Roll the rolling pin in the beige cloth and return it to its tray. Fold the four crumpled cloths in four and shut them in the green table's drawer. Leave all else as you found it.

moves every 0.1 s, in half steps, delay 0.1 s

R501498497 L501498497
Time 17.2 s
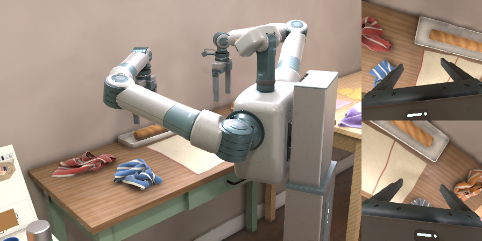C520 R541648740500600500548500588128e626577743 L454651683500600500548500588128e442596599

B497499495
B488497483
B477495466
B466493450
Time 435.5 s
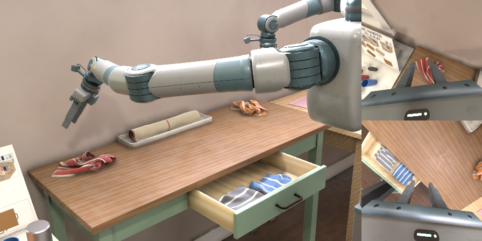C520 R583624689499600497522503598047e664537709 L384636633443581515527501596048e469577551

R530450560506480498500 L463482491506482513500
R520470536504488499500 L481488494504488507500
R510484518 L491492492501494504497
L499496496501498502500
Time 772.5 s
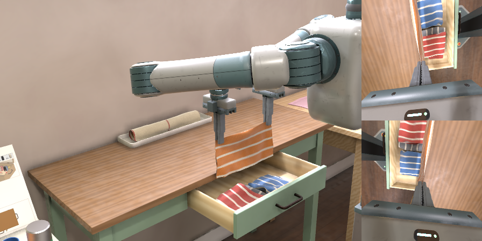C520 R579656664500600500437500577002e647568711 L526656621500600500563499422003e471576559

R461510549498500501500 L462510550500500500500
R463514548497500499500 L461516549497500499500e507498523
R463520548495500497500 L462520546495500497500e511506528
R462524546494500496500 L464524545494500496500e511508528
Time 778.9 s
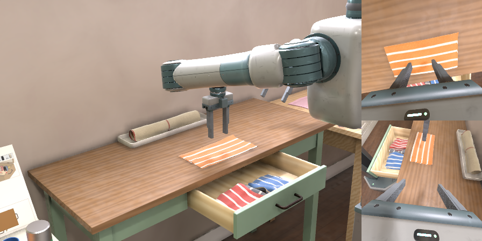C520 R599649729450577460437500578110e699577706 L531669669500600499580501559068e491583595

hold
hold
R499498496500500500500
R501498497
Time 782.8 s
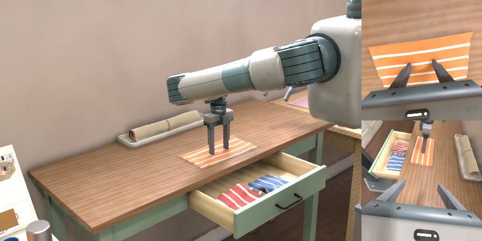C520 R601648729448574458437500578110e701579705 L531687669500600500579500561071e495595595

L501506496
hold
hold
L501506496499500498493
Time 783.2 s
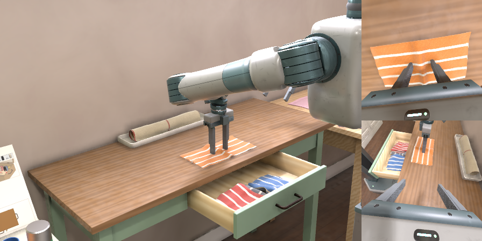C520 R601649729448574458437500578110e700579705 L531687669500600500579500561061e496595595

hold
L501504496
hold
L501504496500500500492
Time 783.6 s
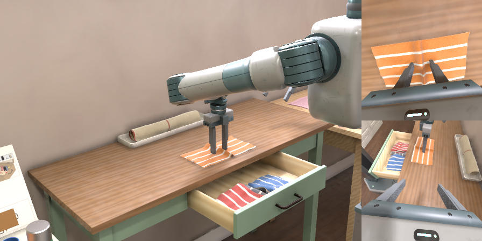C520 R601649729448574458437500578110e701579705 L531687669500600500579500561054e496595595

hold
L501506496
hold
L501504496500500500492
hold
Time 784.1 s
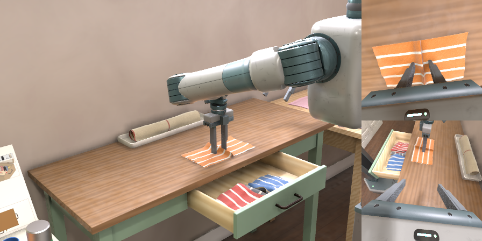C520 R601649729448574458437500578110e701579705 L531687670500600500579500561046e496595595

hold
L501506496
L501506496500500500492
hold
L501504496
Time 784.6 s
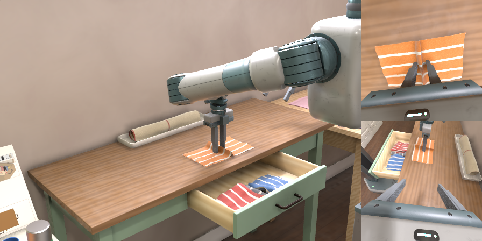C520 R601649729448574458437500578110e701579705 L531687670500600500579500561031e496595595

hold
L499506496500500500492
hold
L501504496
hold
L501504496499500498492
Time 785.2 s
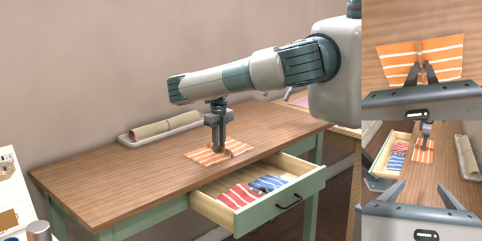C520 R601649729448574458437500578110e701579705 L531687670500600500579500561023e496595595

L499506496
hold
hold
L501504496500500500493
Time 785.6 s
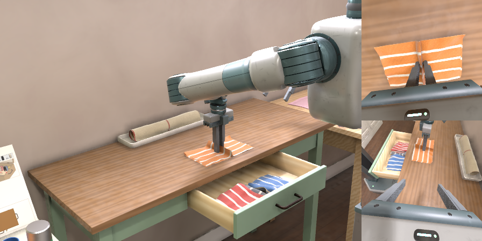C520 R601649729448574458437500578110e701579705 L531687670501600500579500561016e496596595

hold
L501506496
hold
L501504496500500500495
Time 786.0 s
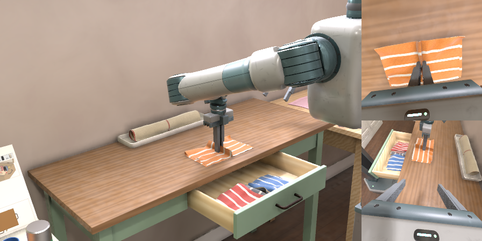C520 R601649729448574458437500578110e701579705 L531687670500600500579500561008e496596595

hold
hold
L499506496
hold
hold
L501504496
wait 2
L501506496
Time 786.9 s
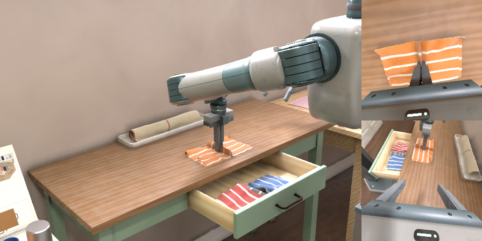C520 R601649729448575458437500578110e701579705 L531687670500600500580500561003e496596595

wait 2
L501500496
L501496496
L498486494
L498476494
L499468496
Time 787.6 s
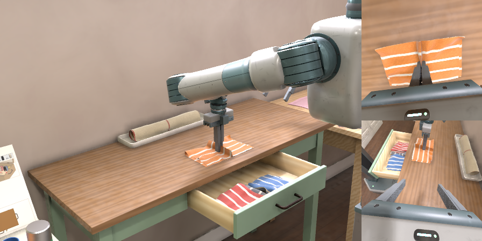C520 R601649729448574458437500578110e701579705 L531686669500600500579500561003e496595595

L501466496
L501472496501502502500
L501478496
L501486497
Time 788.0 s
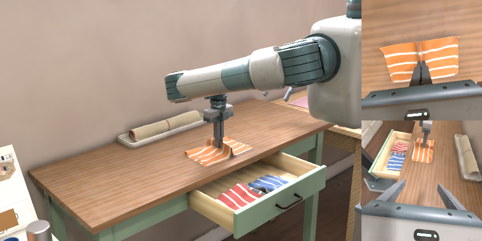C520 R601648729448574458437500578110e701579705 L531681669500600500580500560003e494593595

L499492498500500500500
hold
hold
hold
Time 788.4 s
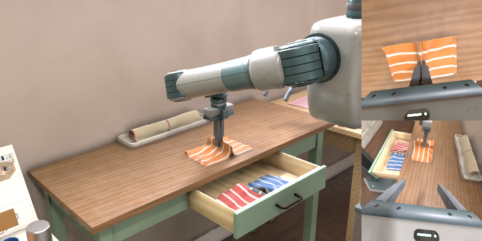C520 R601649729448574458437500578110e701579705 L531680669500600500580500560003e494592595

R496500480499506503500
R492506463497510505500
R486512437496518508500e542504482
R481516418495524510500e553504476
R478518406496528512500e553502476
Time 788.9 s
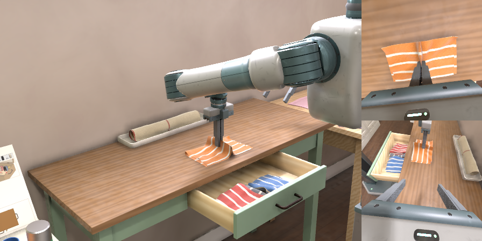C520 R600650725445573459440500580110e704579703 L531680669500600500580500560003e494592595

R474522401494530513500
R470522402494530513500
R468522403494530513500
R464522404494530513500
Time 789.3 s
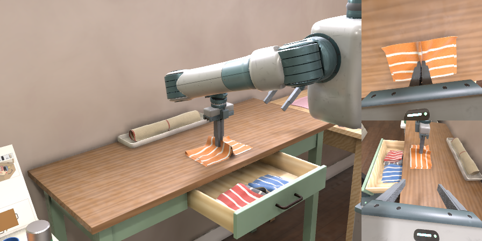C520 R596653710435568467454499589110e714579699 L531680669500600500580500560003e494592595

R463522407494530513500
R468518420496526512500
R472514435497522509500e491498505
R476512447498518507500e479488513
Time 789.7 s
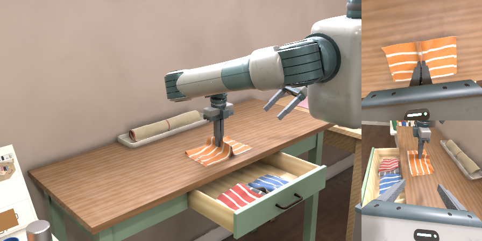C520 R590658696426563477470499595110e717581697 L531680669500600500580500560003e494592595

R477510451497516505500e478486516
R481510454499514504500e480506509
R482508458499512504500e490522501
R482508459499510503500
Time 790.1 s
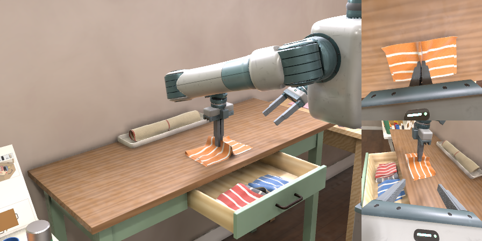C520 R587660688422560484479499598110e715579699 L531680669500600500580500560003e494592595

R484506463499510503500
R482508466499512503500
R481510460501514504500e503570478
R476514451502518506500e500582473
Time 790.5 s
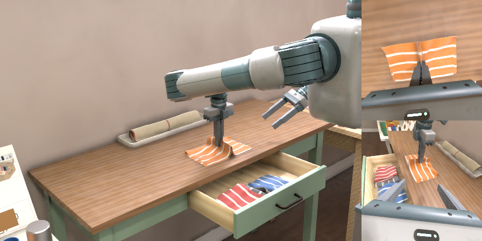C520 R584661683420559488485500599110e716587697 L531680669500600500580500560003e494592595

R471516442500522506500e492594469
R464520434501526508500e486614458
R459522427501530508500
R460520431501528508500
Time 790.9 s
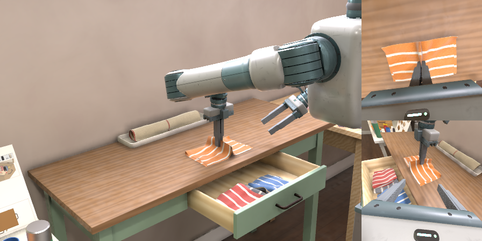C520 R580664674418557496495500600110e715601692 L531680669500600500580500560003e494592595

R466516442501524508500e478616440
R477510463500516506500e484578457
Re491544473
hold
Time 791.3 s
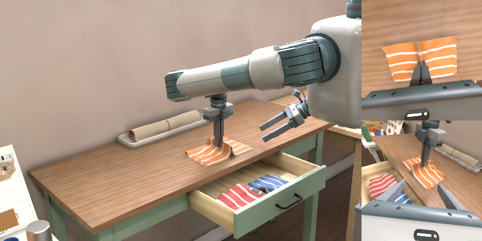C520 R574668664416553508509500600110e712620683 L531680669500600500580500560003e494592595

hold
hold
R507490508499496498500 L501492496
R516484524501490496500 L501484496
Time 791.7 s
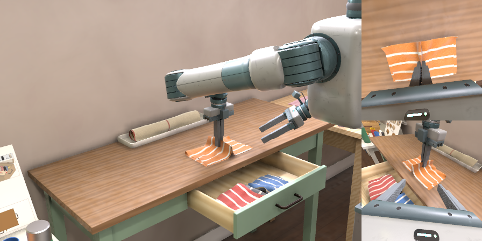C520 R574668664415553509511500599110e712622681 L531680669500600500580500560003e494592595

R528474546502484493500 L501472497
R538468563501478489500 L501464497500498500500
R543464572501476489500e523370558 L503460497
R541462575501474489500e520374548 L503460497
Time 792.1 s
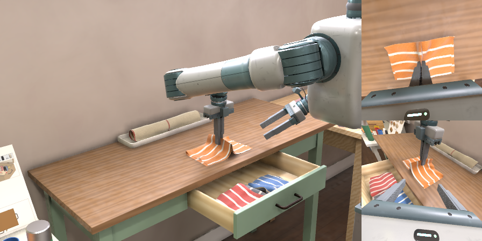C520 R577665670417555503503499600110e714611687 L531677669500600500580500560003e494591595

R538466570501476491500e516390537 L503462497
R533468563499478492500e506402532 L503464495
R529472558499482492500e500414527 L503468495500498500500
R526474555499482492500e495422525 L503470495
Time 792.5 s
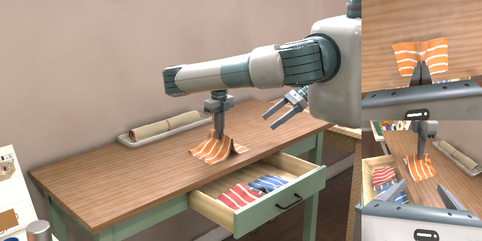C520 R584660682420560492489499599110e717592694 L531671669500600500579500561003e492587595

R526476555502482493500e497442516 L505470496
R526478555502482493500e501462508 L504470494
R528478558501482491500e504486501 L506466494501500497500
R531474568499482492500e503490501 L508462493
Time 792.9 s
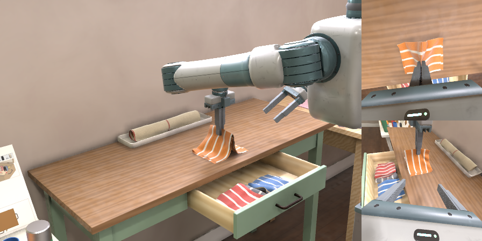C520 R588657691424563485480499598110e718581697 L532667669500600500579500562003e492585595

R531472576499482492500e497494503 L511456494501498497500
R530470585499484492500 L513454496501498497500
R527472590499484492500 L519454494501498497500
R524474593499484490500 L523454493
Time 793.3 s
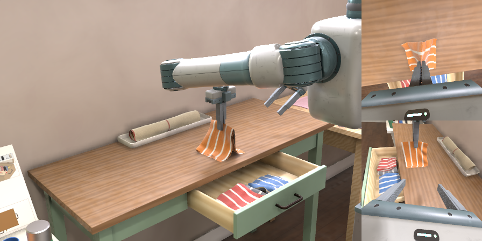C520 R593653704429567478470501596110e718579697 L534660668501600501578499562003e491582594

R522476594501484489500 L524454490503498497500e497474503
R521474596501484491500 L527452491
R517476597501484491500 L529452491503498495500
R516478600501484491500 L532452489
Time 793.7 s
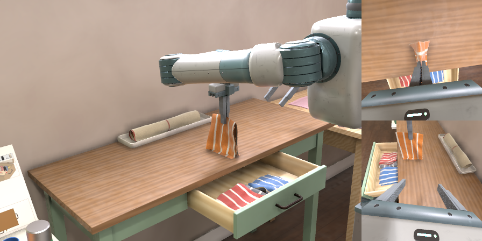C520 R597649720435570471462503592110e713579699 L537653668502600502578497563003e490578595

R513482591501486491500 L529456491
R510486575501488491500 L525464492501500497500
R505492549 L518476492
R502494525
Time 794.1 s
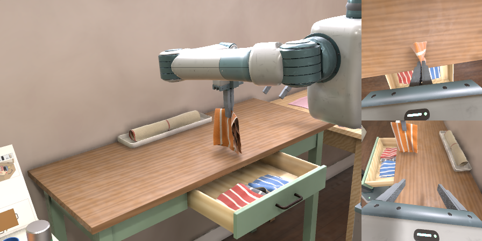C520 R599647735441573466454505589110e703580704 L542646667504600503578495563003e490574595

R501496508 L504492494
hold
R501496497500500500500
hold
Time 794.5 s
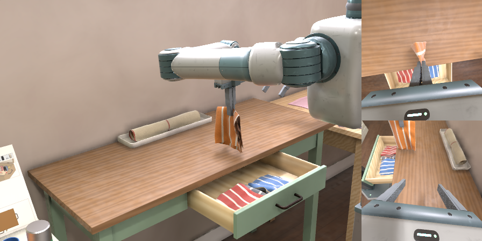C520 R599646739443574465453505588110e700580705 L543645666504600503578495563003e490574595

hold
R499498496
hold
hold
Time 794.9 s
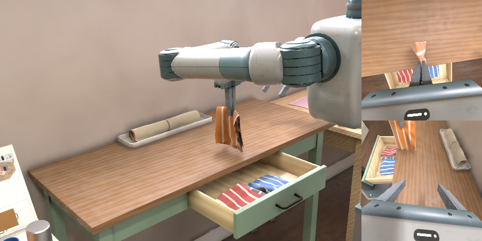C520 R600646739443574465453505588110e700580705 L543645666504600503578495563003e490574595

hold
hold
hold
hold
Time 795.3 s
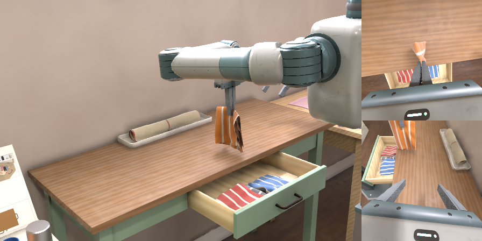C520 R599646739443574465453505588110e700580705 L543645666504600503578495563003e490574595

hold
hold
hold
hold
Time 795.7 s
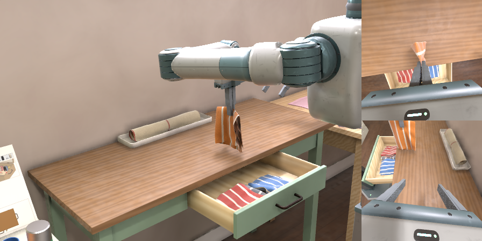C520 R599646739443574465453505588110e700580705 L543645666504600503578495563003e490574595

hold
hold
hold
hold
